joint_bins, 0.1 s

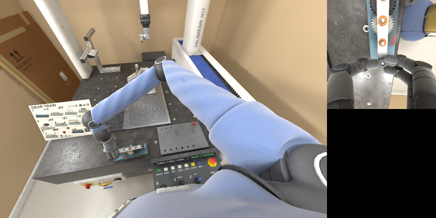R joints 82 -2 -113 102 -70 -12 21, 526 206 66, 0 0 -100, -99 13 0, 12, tips 0 -19 158, 15 16 159, -15 16 159. Torso joints 922. Base. Camera 134 -24 873, 63 -19 -75, -28 -96 0

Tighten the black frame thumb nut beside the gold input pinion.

128 128 128 128 128 128 133 0 128 128 128 128 128 128 128 128 128 128 128 128 128
